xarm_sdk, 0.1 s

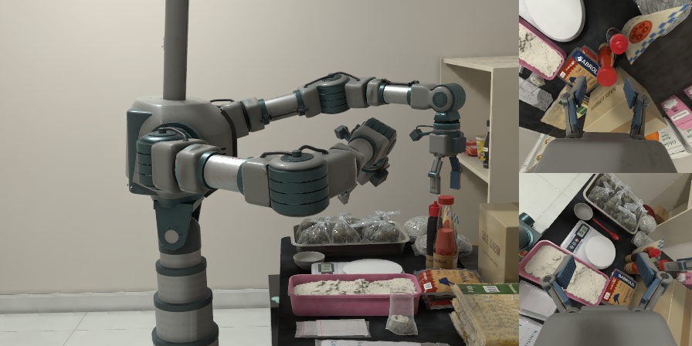R 433 19 273, -13 76 -64, 76 49 43, 96. L 641 152 240, -1 1 -100, 73 68 0, 62. Base. Camera 406 -1497 627, -13 97 -20, 99 13 -4
right.set_servo_cartesian([432.6, 19.4, 272.6, 146.1, -39.9, 146.2])
right.set_gripper_position(850)
left.set_servo_cartesian([640.7, 152.3, 240.5, -179.9, -0.5, 132.8])
left.set_gripper_position(553)
base.move(0.0, 0.0, 0.0)

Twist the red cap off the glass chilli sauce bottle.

right.set_servo_cartesian([432.4, 19.4, 272.1, 146.1, -39.9, 146.2])
left.set_servo_cartesian([641.8, 153.6, 218.7, -179.9, -0.4, 132.8])
base.move(0.0, 0.1, 0.0)
